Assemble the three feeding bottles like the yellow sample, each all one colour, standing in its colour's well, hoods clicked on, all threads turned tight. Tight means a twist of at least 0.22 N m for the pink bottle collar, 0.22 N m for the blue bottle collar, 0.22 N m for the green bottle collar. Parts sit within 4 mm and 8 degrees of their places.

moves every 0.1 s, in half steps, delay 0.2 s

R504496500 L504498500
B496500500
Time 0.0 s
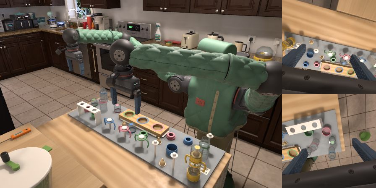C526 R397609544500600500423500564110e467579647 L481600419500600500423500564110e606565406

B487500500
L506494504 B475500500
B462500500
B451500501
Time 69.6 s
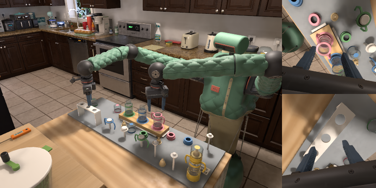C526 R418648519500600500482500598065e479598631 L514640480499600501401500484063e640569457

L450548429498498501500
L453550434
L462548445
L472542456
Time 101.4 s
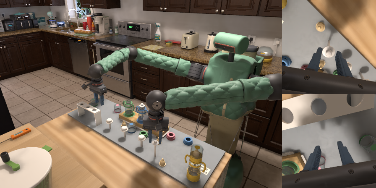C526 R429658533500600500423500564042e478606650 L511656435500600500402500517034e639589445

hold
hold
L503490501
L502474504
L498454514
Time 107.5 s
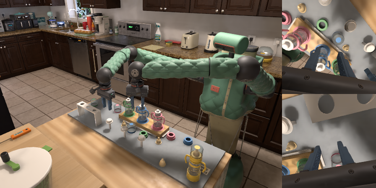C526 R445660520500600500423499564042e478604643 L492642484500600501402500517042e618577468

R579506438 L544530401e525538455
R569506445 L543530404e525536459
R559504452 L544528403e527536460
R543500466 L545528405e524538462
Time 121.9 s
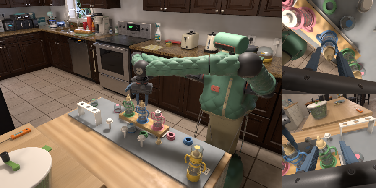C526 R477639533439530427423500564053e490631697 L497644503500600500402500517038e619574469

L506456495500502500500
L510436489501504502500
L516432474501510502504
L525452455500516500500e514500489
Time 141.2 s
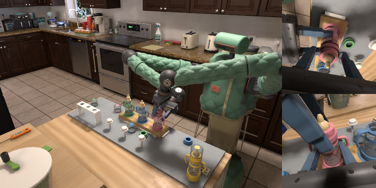C526 R518656485439529427423500564048e477607620 L518647486480597517435500424064e651566453

L504484500485500483500e456482539
L504496500482500477500e446482548
L504500500482500480500
L505506497486500485500
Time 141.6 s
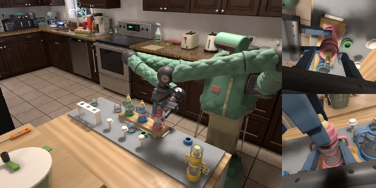C526 R518656485439529427423500564048e477607620 L518644485488599511435500424064e647561458

L505514497491500491500
L505518497
hold
hold
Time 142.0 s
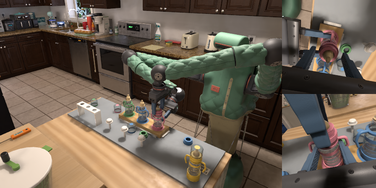C526 R518656485439530427423500564048e477607620 L518646485499600501436500424064e641558465

hold
hold
L503498501
L501498502
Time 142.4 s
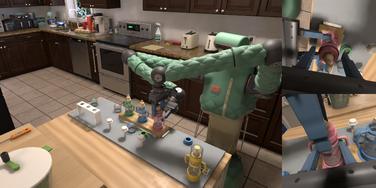C526 R518656485439529427423500564048e477607620 L518647485499600500435500424064e641559465

hold
hold
hold
L503496501500500500477
hold
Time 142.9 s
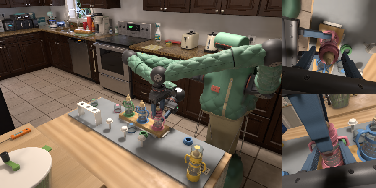C526 R518656485439530427423500564048e477607620 L518647485499600500435500424064e640559465

hold
L504498500
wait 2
L503498501500522500500
L503500501500560500500
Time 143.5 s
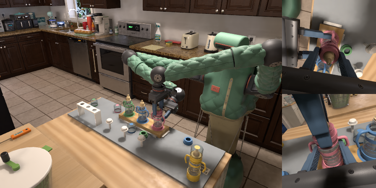C526 R518656485439530427423500564048e477607620 L518647485500600501435500424047e640559465

L504500498500590500500e486552462
L504500498500600500500
L502500499499600503500e487556464
L502500499499602503500
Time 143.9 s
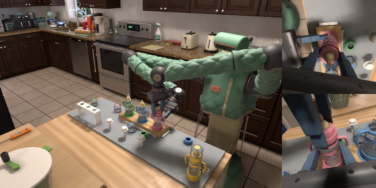C526 R518656485439530427423500564048e477607620 L518647485500600501412500453047e640564461

L502500499501602502500e485556469
L502500499501602502500
L502500499499600503500
L502500499499602503500e484552477
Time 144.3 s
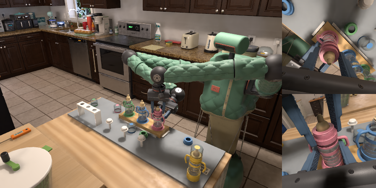C526 R517656484439530427423500564048e477607620 L518647485500600501403500526047e640573454

L500500500500602500500
L500500500500602500500e482550482
L500500500501594502500
L501500502501576502500
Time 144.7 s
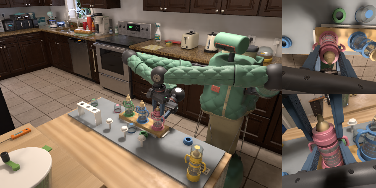C526 R517656485438530427424501565048e477607620 L518647485500600500445500584047e639581449

L501498502499552503500e488528493
L501498502501524502500
hold
hold
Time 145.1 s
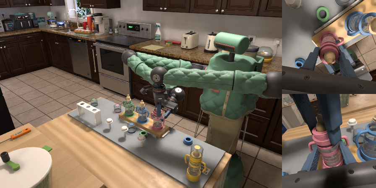C526 R517656485438529427424501565048e477607620 L518647485500600500498500600047e639587446

L501498502501500502513
hold
hold
hold
L503496501498492501500
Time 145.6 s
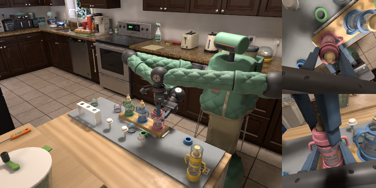C526 R517656485439530427424501564048e477607620 L518647485500600501501499600055e639588445

L503496501500454500500
L503496501500412500500e493478517
L504496500500392500500
L505496502500388500500e493466523
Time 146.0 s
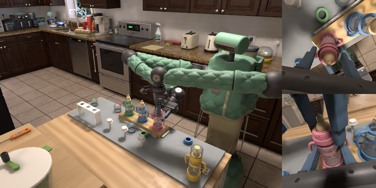C526 R518656485439529427423500564048e477606620 L518648485500600501488499599060e639587446

L504496500500390500500
L502494499500390500500e491468527
L502498499503390501500
L503496501501388502500e491464531
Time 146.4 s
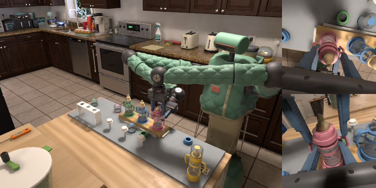C526 R518656485439529427423500564048e477606620 L518647485500600500420500559060e640578451

L503496501500388500500
L503494501500390500500e486464536
L504496500500390500500
L504496500500388500500e485464543
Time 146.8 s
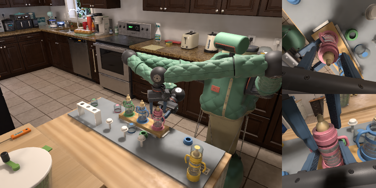C526 R518656485439529427423500564048e477606620 L518647485500600500402500481060e640568457

L503496501500388500500
L503496501500388500500e480464550
L503496501500388500500
L503496501500388500500e478466555
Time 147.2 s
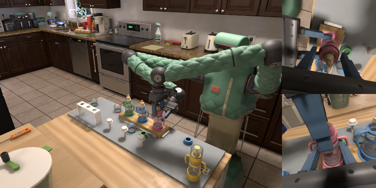C526 R518656485439529427423500564048e477607620 L518647485500600500447500415060e640558467

L503496501500390500500
L504496498500388500500e474468566
L504496498500390500500
L503496501500390500500
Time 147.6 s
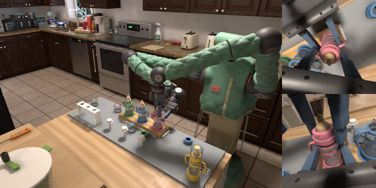C526 R518656485439529427423500564048e477607620 L518647485500600501526501403060e638548479

L503496501500388500500e466478572
L504496500500392500500
L503496501500390500500
L504496500500390500500
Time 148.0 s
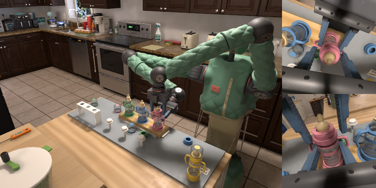C526 R518656485439529427423500564048e477607620 L518647485500600501589501454060e635539495

L504496500500390500500e468502544
L503496501500394500500e477512511
L504498498500408500500e481516493
L504498498500430500500e482514491
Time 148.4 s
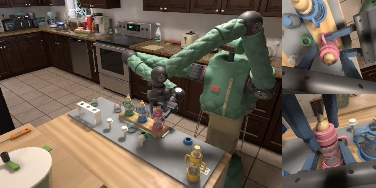C526 R518656485439529427423500564048e477607620 L518647485499600501594500534060e631535510

L503496501500460500500
L504496503500486500500
L504496503500498500500
L503496501500500500481
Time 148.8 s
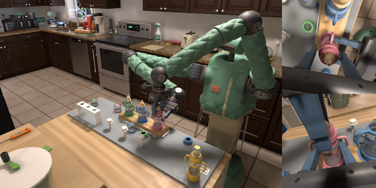C526 R518656484439530427423500564048e477606620 L518647485499600500565500576060e631534510

hold
L504498498
hold
hold
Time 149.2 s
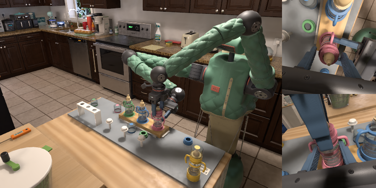C526 R518656485439529427423500564048e477606620 L518647485500600500564500577059e630534511

hold
L503498501500508500500
L503498501500544500504
L504498500500582500500e508538405
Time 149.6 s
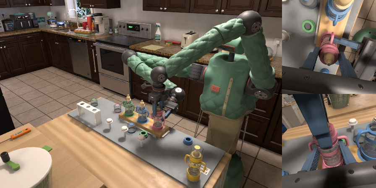C526 R518656485439530427423500564048e477606620 L518647485500600500564500577048e630535511

L504500500500606500500e522568343
L504500498501610502500e523594322
L503498496503608501500
L502498499501610502500
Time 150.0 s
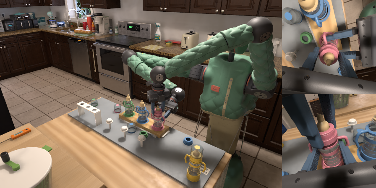C526 R518656485438530427424501565048e477607619 L518647486500600500597500525048e635540493

L500498504499610503500
L500498504501612502500
L500498500501612502500
L502498499501610502500e489562450
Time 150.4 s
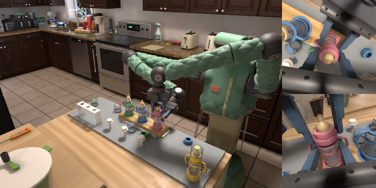C526 R517656485438530427424501565048e477607620 L518647485500600500585500447048e639553471

L502498499501612502500
L501498502498614501500
L501498502499612503500e484560463
L500498504499614503500
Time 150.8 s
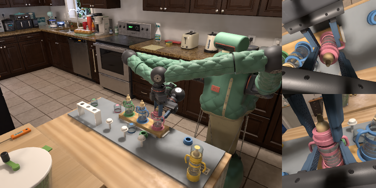C526 R517656484438530427424501565048e477607620 L518647485500600501520501402048e640565460

L502498504499614503500
L501498502498612501500e483556475
L501500502500612500500
L500498504501612502500e483552479
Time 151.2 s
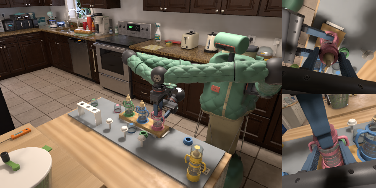C526 R517656485438529427424501565048e477607620 L518647485500600500441500419048e640575452

L500498504501614502500
L502498504499612503500
L502500504501610502500e485548483
L502500504501612502500
